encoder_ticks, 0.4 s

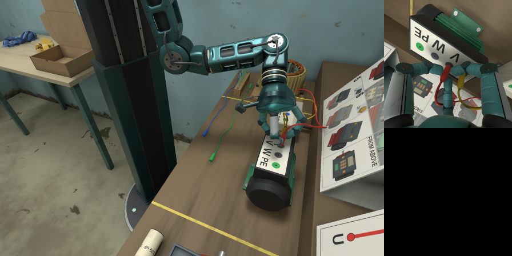R joints -39 5 97 -55 -97 -75, 449 134 932, 39 -4 -92, -34 92 -19, 19, tips 0 -19 136, 14 8 135, -16 9 137. Torso joints 812. Base. Camera 627 -317 1355, -59 47 -65, 65 76 -5
1599,2106,3151,1422,950,1197,19,0,-19,136,14,8,135,-16,9,137,812,0,0,2048

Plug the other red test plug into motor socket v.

1645,2140,3147,1488,946,1058,20,0,-19,136,15,9,136,-17,10,137,813,0,0,2048
